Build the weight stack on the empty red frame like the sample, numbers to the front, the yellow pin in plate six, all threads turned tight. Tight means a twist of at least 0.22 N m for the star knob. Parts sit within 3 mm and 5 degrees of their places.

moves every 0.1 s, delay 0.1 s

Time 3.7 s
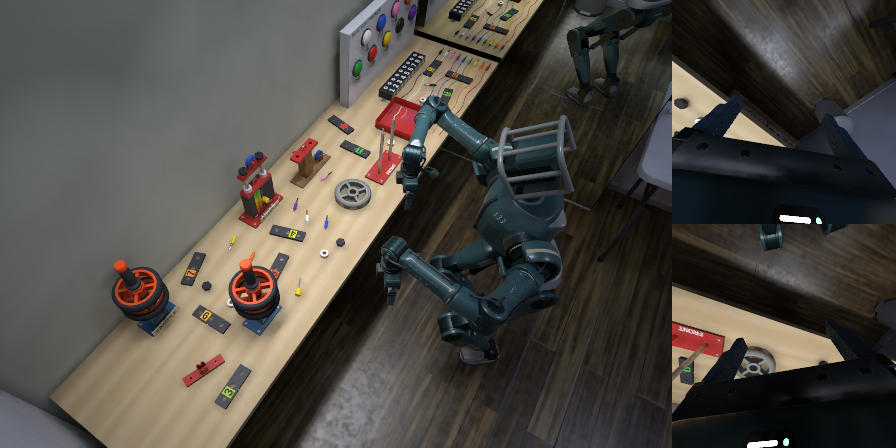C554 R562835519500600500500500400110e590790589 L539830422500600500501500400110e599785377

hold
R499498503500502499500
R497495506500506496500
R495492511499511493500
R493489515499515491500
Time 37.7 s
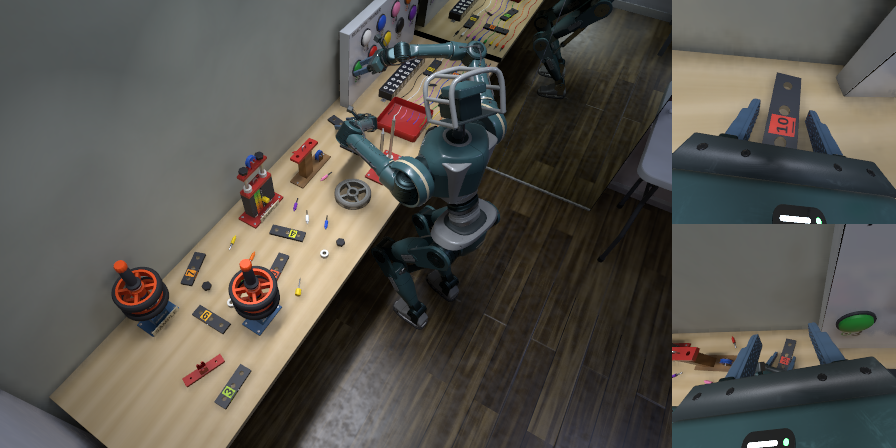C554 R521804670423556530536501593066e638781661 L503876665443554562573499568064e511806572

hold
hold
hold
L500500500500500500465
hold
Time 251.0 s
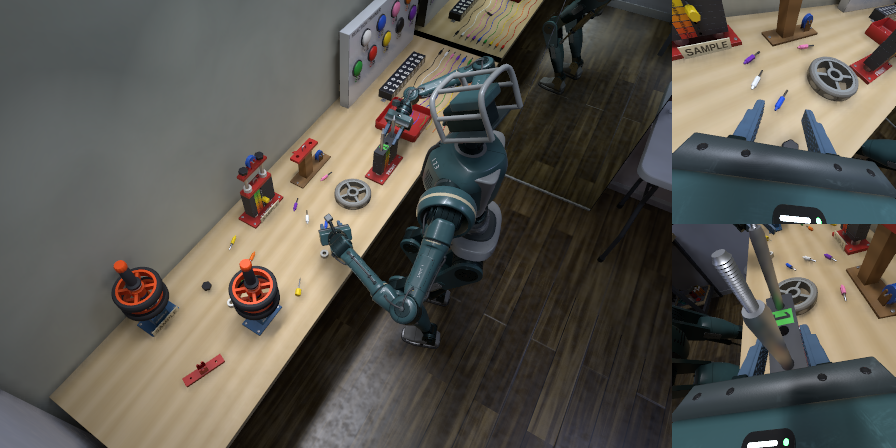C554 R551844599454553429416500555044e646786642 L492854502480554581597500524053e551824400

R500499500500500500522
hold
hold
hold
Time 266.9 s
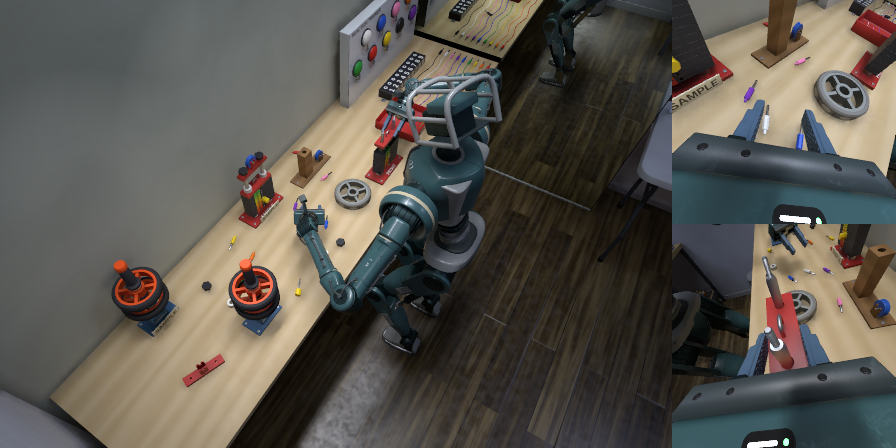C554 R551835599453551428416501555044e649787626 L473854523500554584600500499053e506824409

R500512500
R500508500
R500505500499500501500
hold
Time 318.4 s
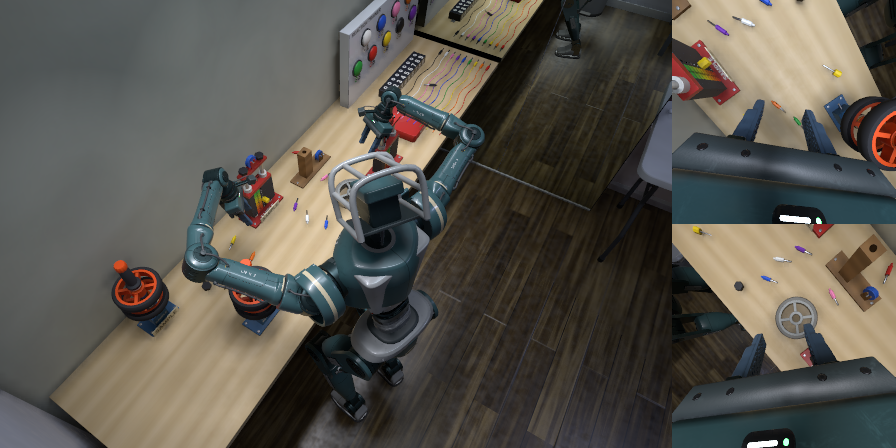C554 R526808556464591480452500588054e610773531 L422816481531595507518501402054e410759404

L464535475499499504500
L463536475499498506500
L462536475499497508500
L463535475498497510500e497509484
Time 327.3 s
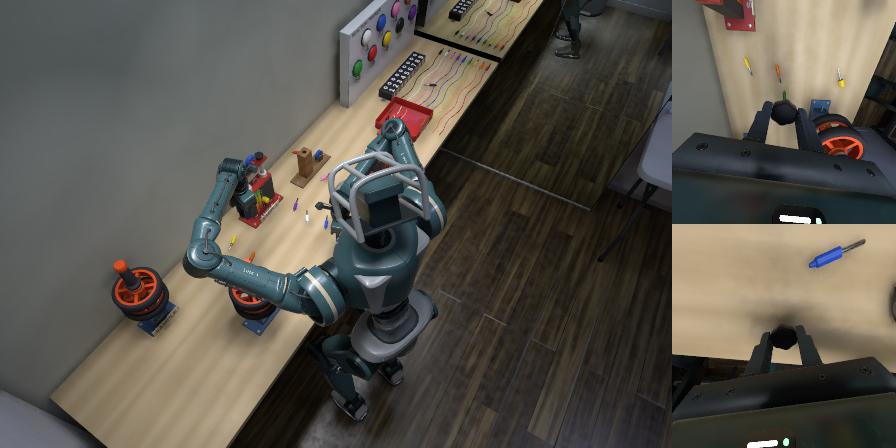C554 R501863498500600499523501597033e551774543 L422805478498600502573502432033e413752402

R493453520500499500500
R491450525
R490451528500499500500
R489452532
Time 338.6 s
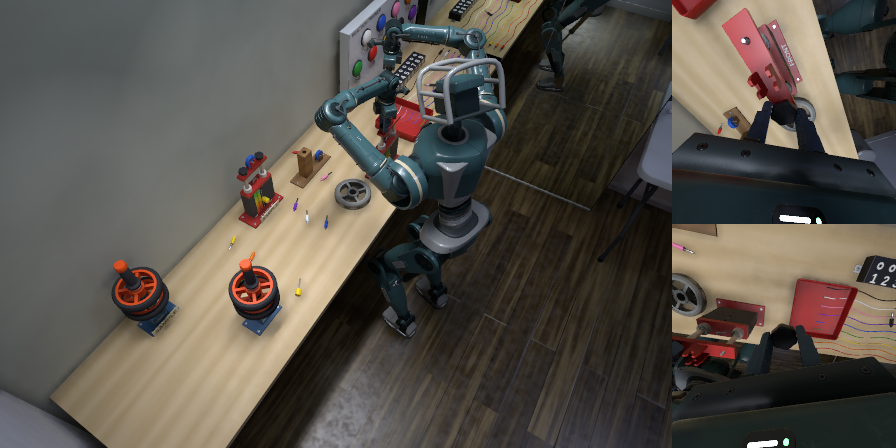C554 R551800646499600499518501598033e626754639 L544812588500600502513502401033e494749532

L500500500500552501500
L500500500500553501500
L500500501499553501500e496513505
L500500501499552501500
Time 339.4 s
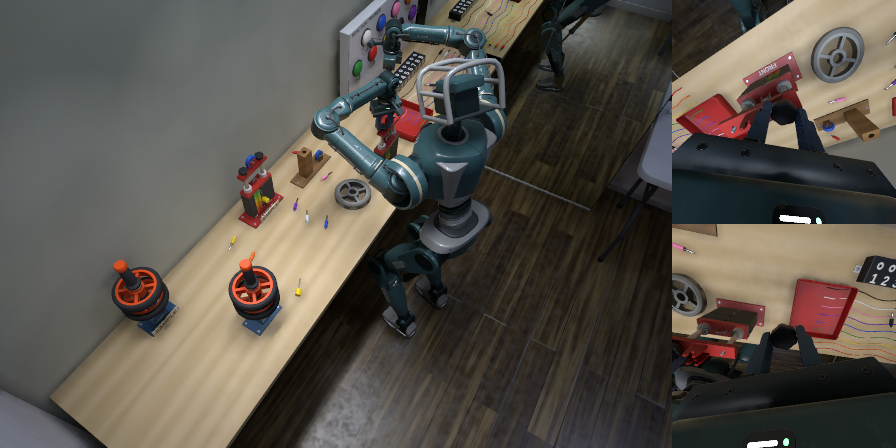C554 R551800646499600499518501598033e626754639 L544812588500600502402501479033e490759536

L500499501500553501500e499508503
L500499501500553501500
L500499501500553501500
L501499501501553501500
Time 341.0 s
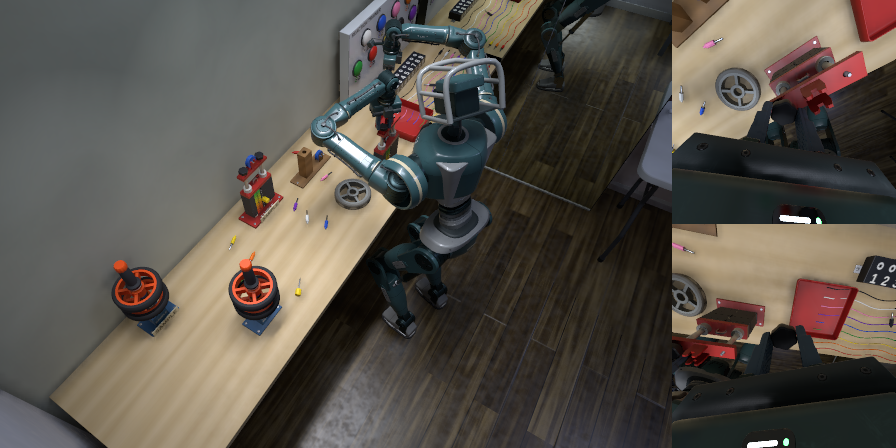C554 R552801646500600499518501598033e626754639 L544812588501600501600499504033e488772540

L500499500500542501500
L500499500500530501500
L500499500500516500500
hold
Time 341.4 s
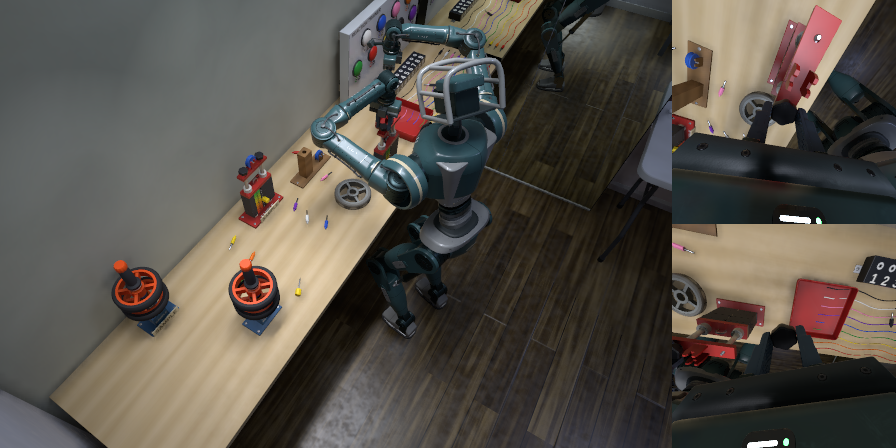C554 R551800646499600499518501598033e626754639 L544812588501600501591500458033e488774540

hold
L500499500500500501510
L500499500500500500508
L500500500500500500500
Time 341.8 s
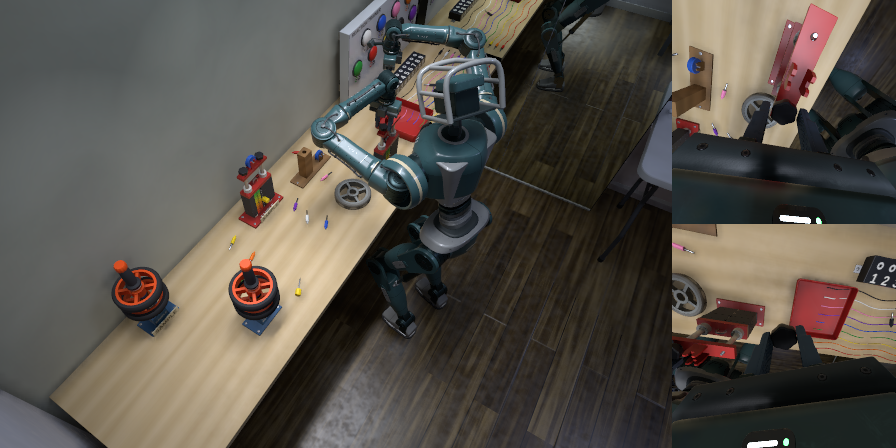C554 R551800646499600499518501598033e626754639 L544812588500600501591500457042e488773541

hold
hold
hold
L500501500500498500500
L500501500500489500500
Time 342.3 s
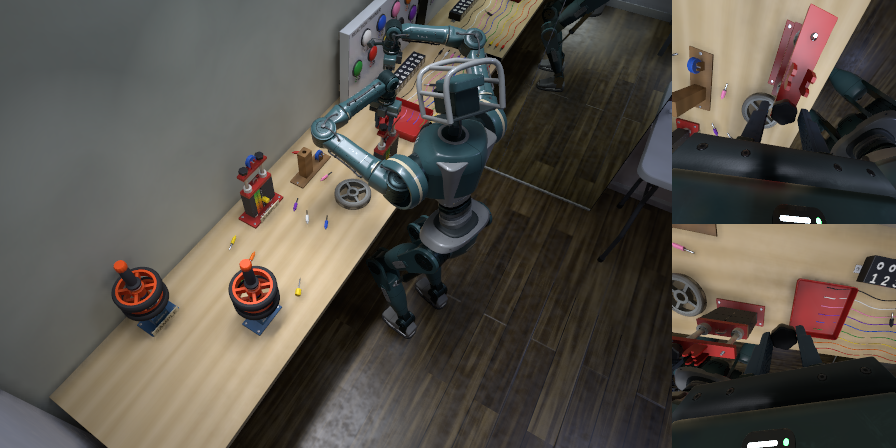C554 R551800646499600499518501598033e626754639 L544812588500600501591500459041e488773541

L500500500500478500500
L500500500500465500500e500492497
L500500500500454499500
L500500500500450499500
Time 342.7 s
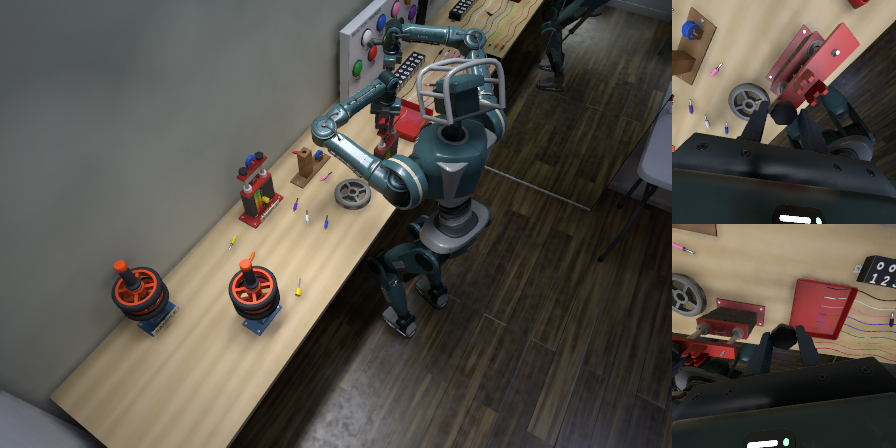C554 R552801646499600499518501598033e626754639 L544812588500600501600500498041e488772540

L500499500500448500500e501488497
L501500500500448500500
L501500500500449500500
L500500500500449499500e501490496
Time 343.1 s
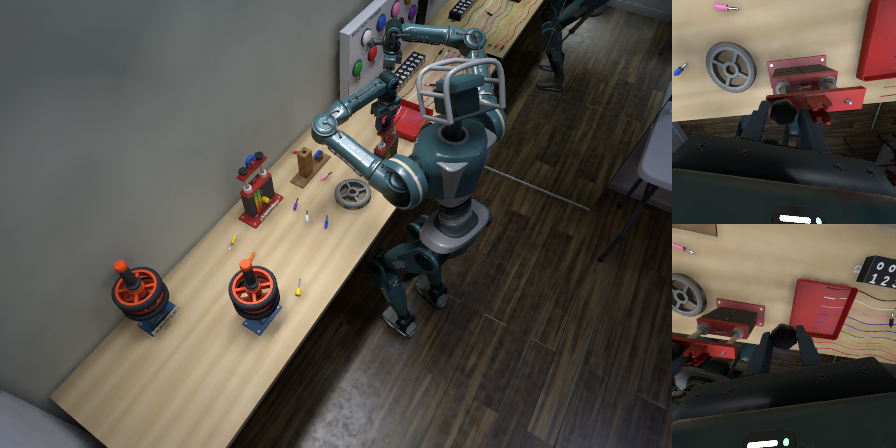C554 R551800646499600499518501598033e626754639 L544812588500600501566499576041e489767539

L500500500500449499500
L499500500500449500500
L500500500499448500500e502487496
L500500500500449499500
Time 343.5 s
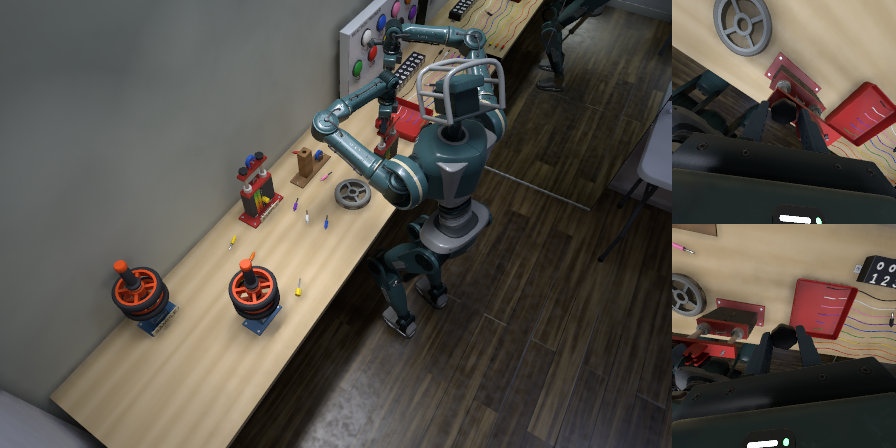C554 R551800646499600499518501598033e626754639 L544812588501600500493500600041e489762537

L500500500500449499500
L500500500500449499500e503488496
L500500500500449500500
L500500499499449500500
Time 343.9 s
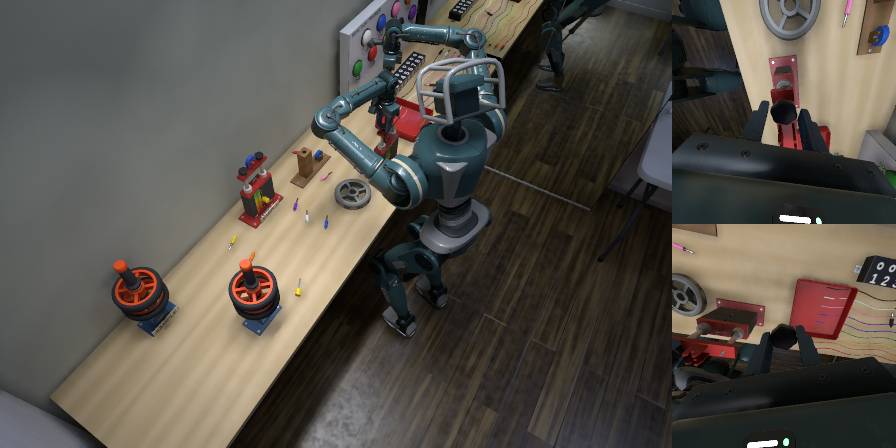C554 R551800646499600499518501598033e626754639 L544812588501600501432500573041e490758535

L500500500499449499500e505486495
L500500500500449500500
L501499500500449500500
L501500500500449499500e506485495
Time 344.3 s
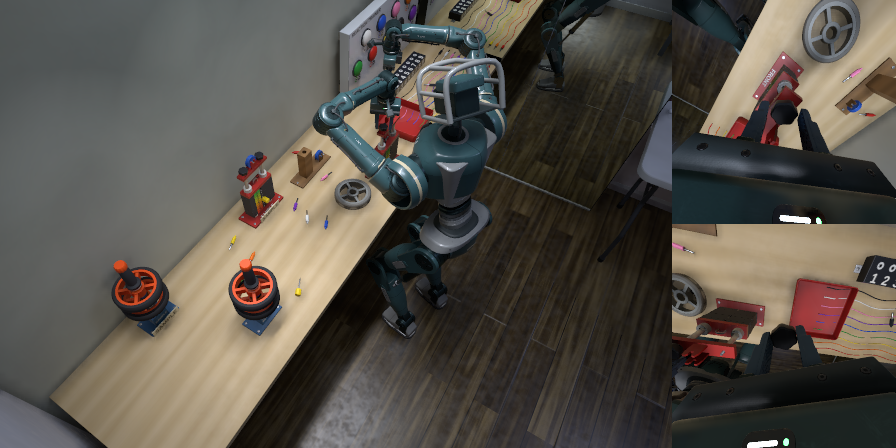C554 R552800646499600499518501598033e626754639 L544812588502600501400502494041e493751533

L500500500500449499500
L500500500500449500500
L500500500500449500500e510484495
L500500500500449500500
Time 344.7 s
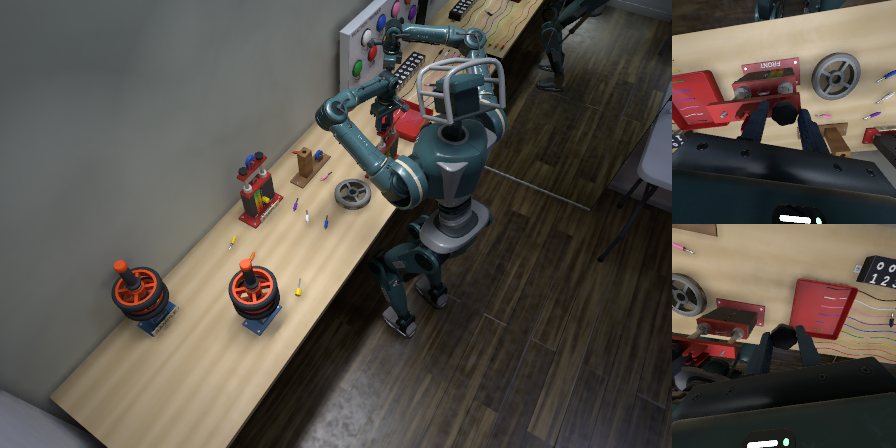C554 R551800646500600499518501598033e626754639 L544812588501600502433502426041e496744531

L500500500500449499500
L500500500500449499500e513483494
L500500500500451500500
L500500500500460500500
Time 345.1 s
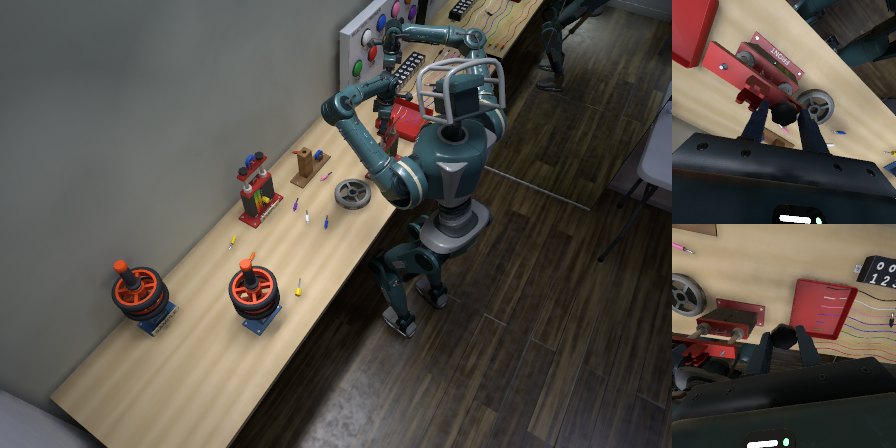C554 R551800646500600499518501598033e626754639 L544812588501600502504502400041e502736528

L499500500500472499500
L499500500500484499500
hold
hold
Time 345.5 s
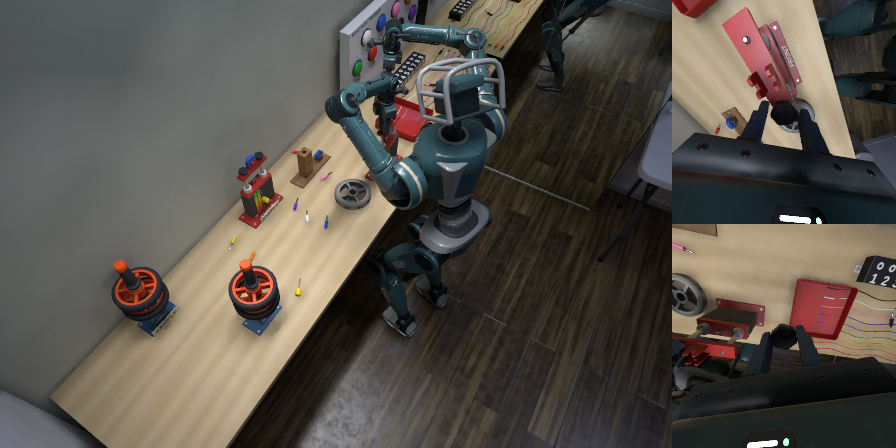C554 R551800646499600499518501598033e626754639 L544812588501600502531502405041e504734528

L501500500500501500486
hold
L500500500
hold
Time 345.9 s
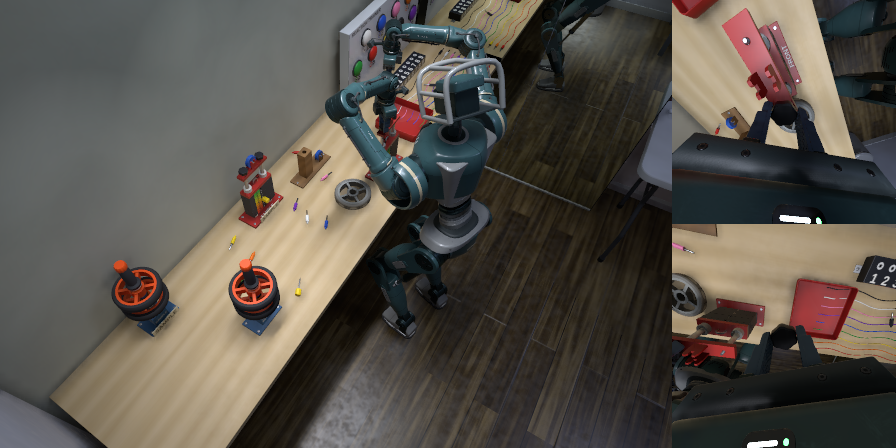C554 R551800646499600499518501598033e626754639 L544812588501600502531502405033e504735528

L500500500500502500500
L500500500500511501494
L500500500500523501500e496505502
L500500500500537500500
L500500500500547500500
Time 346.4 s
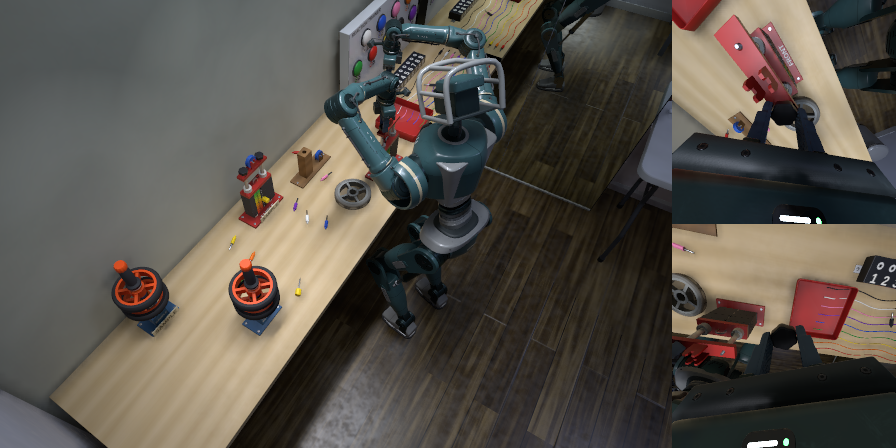C554 R551800646499600499518501598033e626754639 L544812588501600502514502401033e503736528

L500500500500552500500e487516505
L500499500500552500500
L500499501500553500500
L500499501500553500500e491515505
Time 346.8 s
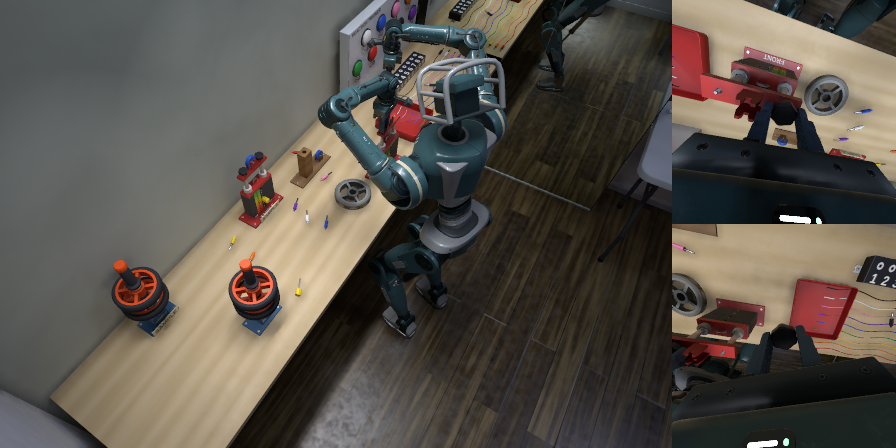C554 R551800646499600499518501598033e626754639 L544812588502600501434502425033e495745531

L500499501501552500500
L500499501501553500500
L501499501501553500500e494514505
L501499501501553500500
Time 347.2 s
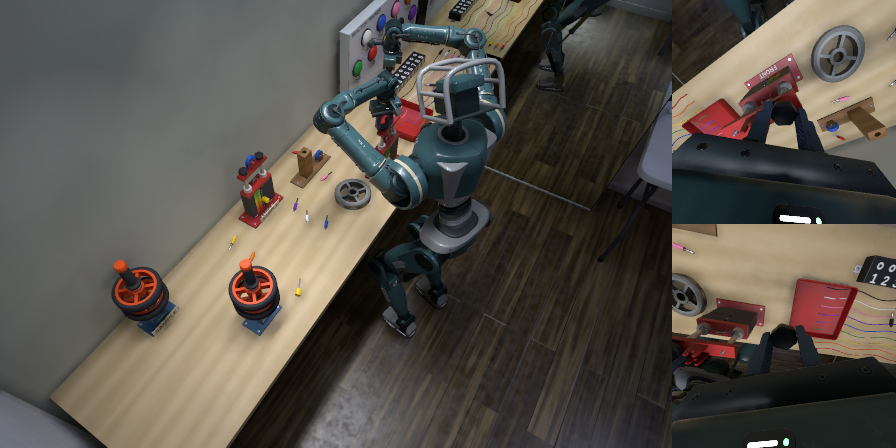C554 R551800646499600499518501598033e626754639 L544812588502600500400502495032e492752533

L501499501501553500500
L501499501501552500500e497512505
L501499501501552500500
L501499501501553501500
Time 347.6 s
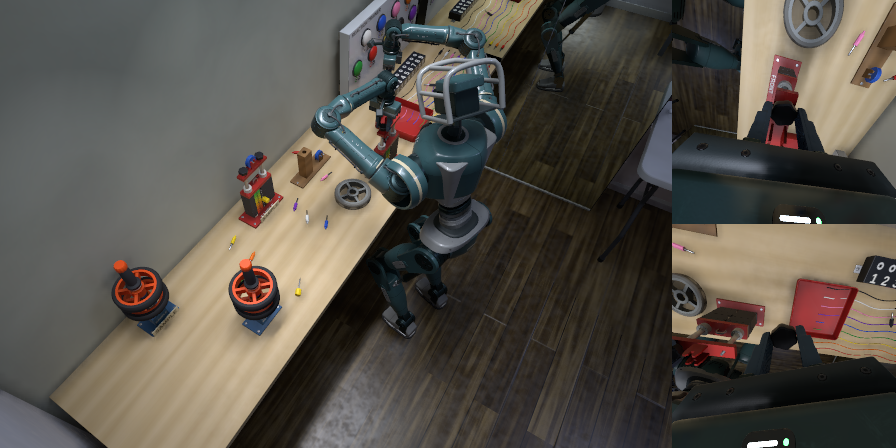C554 R551800646500600499518501598033e626754639 L544812588502600500427501568032e490758535

L501499501501553501500e499510505
L502499501501553500500
L502499501500552500500
L502499500500553500500e499509504
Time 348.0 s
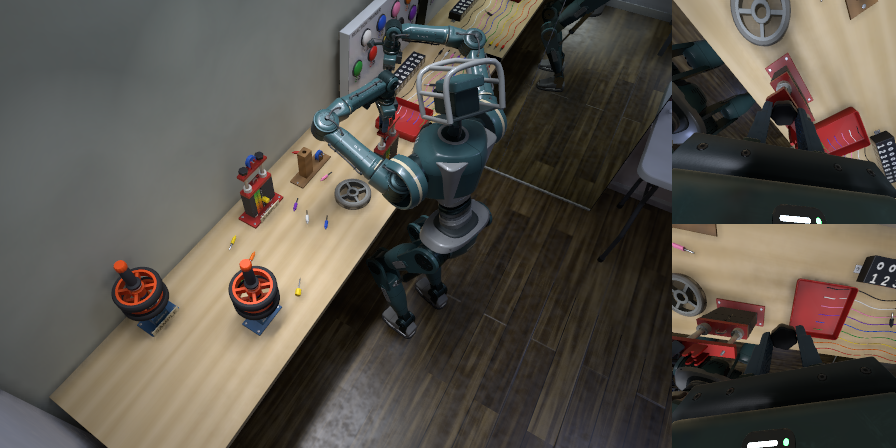C554 R551800646500600499518501598033e626754639 L544812588501600500498500600032e489764538

L501499500501553500500
L501499500501552500500
L501499500500553500500e499509503
L501499500500553500500
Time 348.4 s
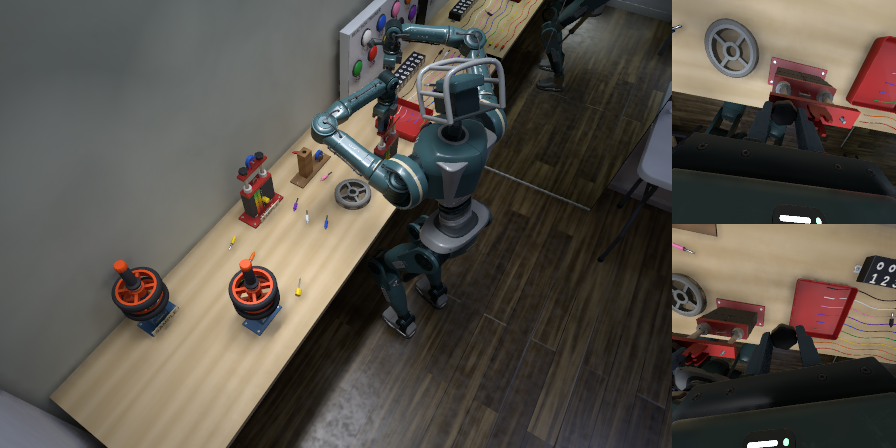C554 R551800647499600499518501598033e626754639 L544812588500600501570499571032e488768539

L501499500500553500500
L501498500500553500500
L501498500500553500500e500507502
L500498500501551501500
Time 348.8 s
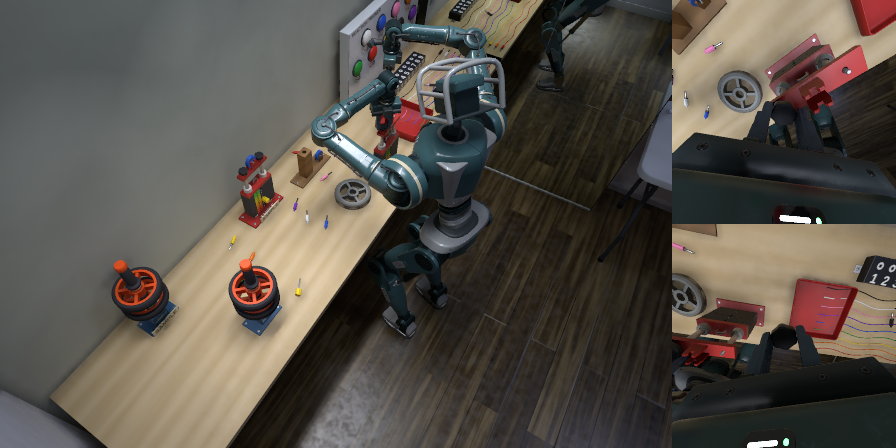C554 R551800647500600499518501598033e626754639 L544812588501600501600499498032e488773540

L500498500501541501500
L500498500500529500500
L500498500500516500500
hold
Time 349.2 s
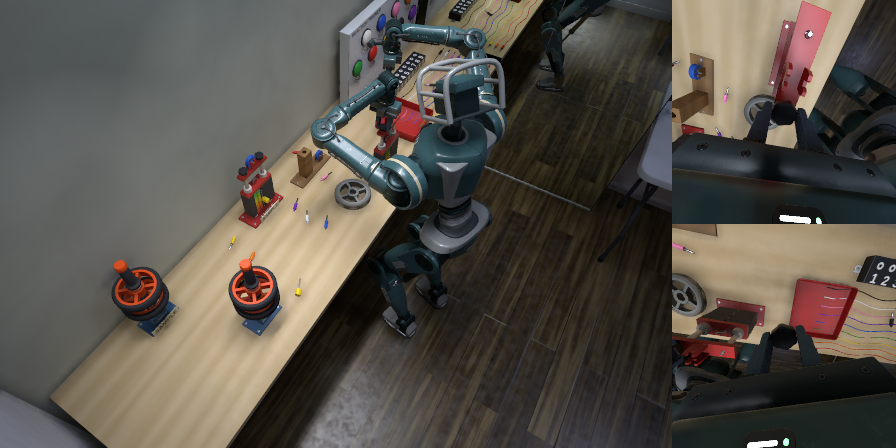C554 R551800646499600499518501598033e626754639 L544812588501600502584500446032e488775541

hold
L500498500500500500510
L500498500500500500509
hold
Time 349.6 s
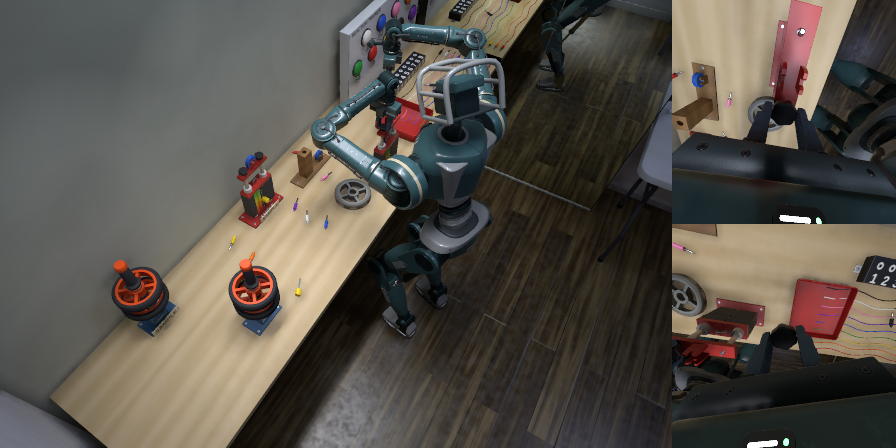C554 R551800646499600499518501598033e626754639 L544812588501600502583500444039e488775541

hold
hold
L500501500
L500502500500498500500
L500501500500489500500
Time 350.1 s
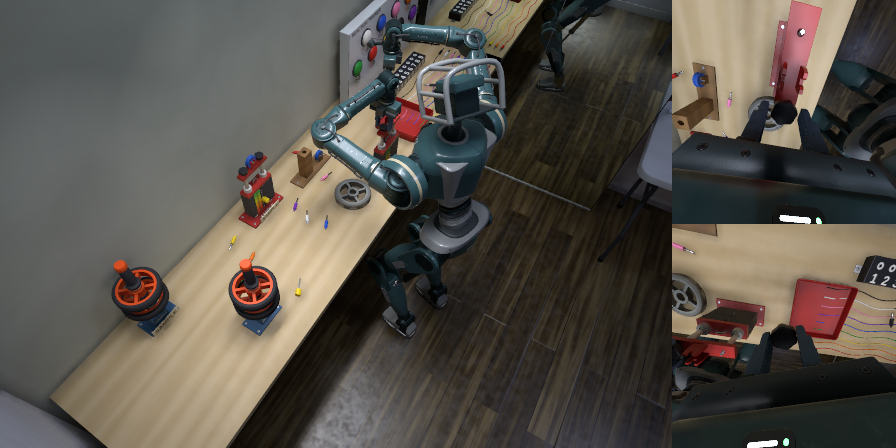C554 R551800646499600499518501598033e626754639 L544812588501600502584500445041e488775541

L500500499500477500500e500493498
L500500499500463500500
L500500500500453499500
L500500501500449499500e500490497
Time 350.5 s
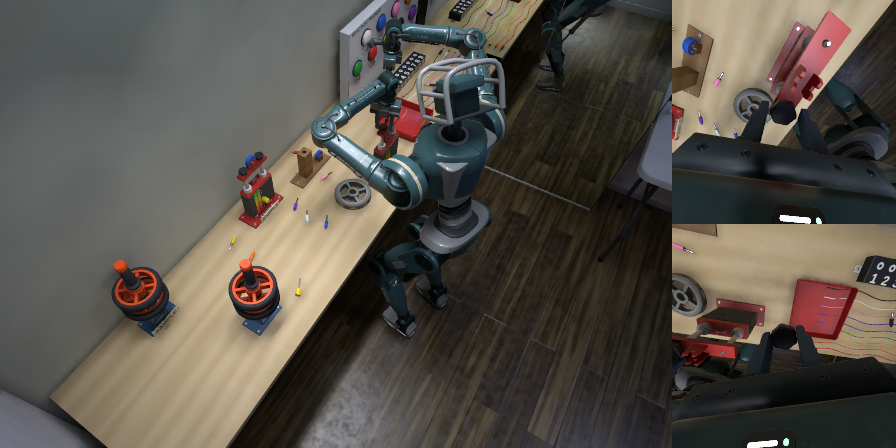C554 R551800646499600499518501598033e626754639 L544812588501600502600500494041e488772540

L500500500500448499500
L500500499500447500500
L500500500500447500500
L500500500500448499500e501489496
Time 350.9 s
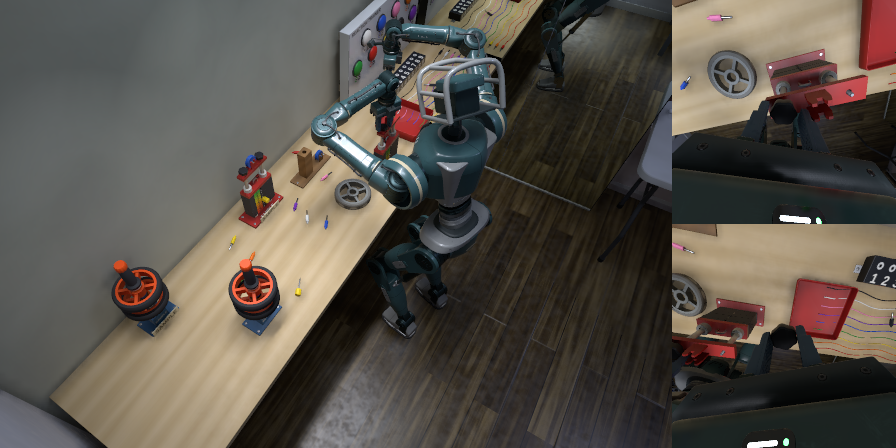C554 R551800646499600499518501598033e626754639 L544812588500600502574499567041e488768539

L500500500500448499500
L500500500500448499500
L500500500500447499500e502488496
L500500500500447499500
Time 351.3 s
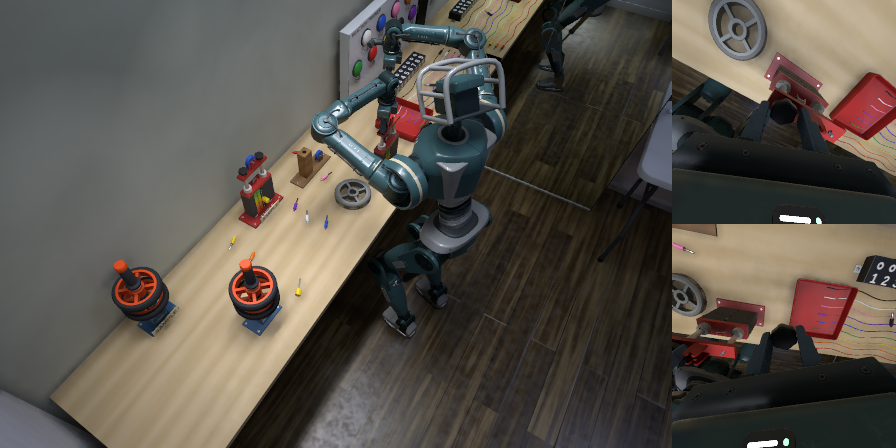C554 R551800646499600499518501598033e626754639 L544812588501600501503499600041e489763537

L500500500500448499500
L500500500500448499500e503487496
L500500500499447500500
L500499500499448500500
